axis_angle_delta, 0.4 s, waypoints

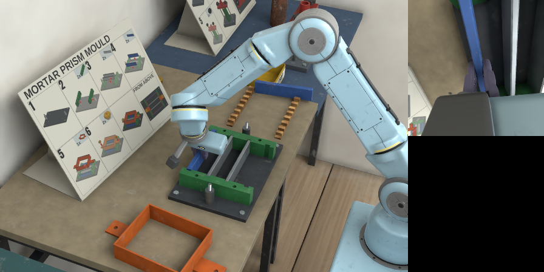R 575 -11 847, 1 -33 -95, -100 -1 -1, 12. Camera 102 1130 1893, 29 -72 -63, -92 -39 2

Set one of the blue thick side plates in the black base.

position: -0.1 0.0 -0.5; rotation: -0.97 0.22 -0.12 0.2; gripper: 0.0
